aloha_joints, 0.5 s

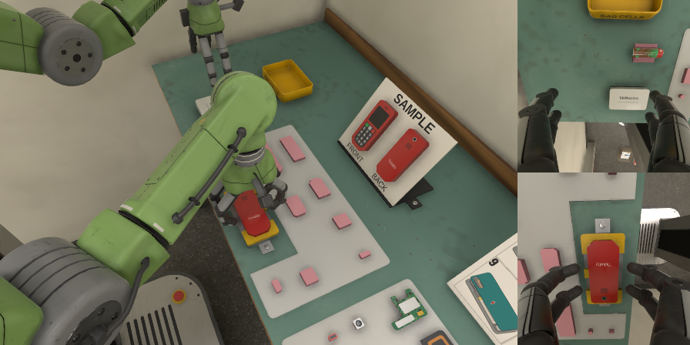R joints -35 -29 58 69 138 121 -7, 360 -3 37, 0 0 -100, -100 0 0, 65, tips 19 -40 142, 18 41 142, -18 41 142, -18 -41 142. L joints 26 -21 60 69 53 -139 117, 418 365 105, 0 0 -100, 0 -100 0, 126, tips 18 74 147, 18 -74 147, -18 -74 147, -18 74 147. Torso joints 774. Base. Camera 234 -349 605, 24 57 -79, 91 -41 -1
[0.459, -0.364, 1.055, 1.203, 0.932, -2.430, 2.043, 1.00, 0.018, 0.074, 0.147, 0.018, -0.074, 0.147, -0.018, -0.074, 0.147, -0.018, 0.074, 0.147, -0.609, -0.507, 1.015, 1.201, 2.417, 2.110, -0.118, 0.51, 0.019, -0.040, 0.142, 0.018, 0.041, 0.142, -0.018, 0.041, 0.142, -0.018, -0.041, 0.142, 0.774, 0.000, 0.000, 0.000]

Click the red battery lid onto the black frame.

[0.459, -0.364, 1.055, 1.203, 0.931, -2.430, 2.043, 1.00, 0.018, 0.074, 0.147, 0.018, -0.074, 0.147, -0.018, -0.074, 0.147, -0.018, 0.074, 0.147, -0.620, -0.596, 1.197, 1.238, 2.280, 2.328, -0.245, 0.55, 0.018, -0.043, 0.145, 0.018, 0.043, 0.145, -0.018, 0.043, 0.145, -0.018, -0.043, 0.145, 0.774, 0.000, 0.000, 0.000]
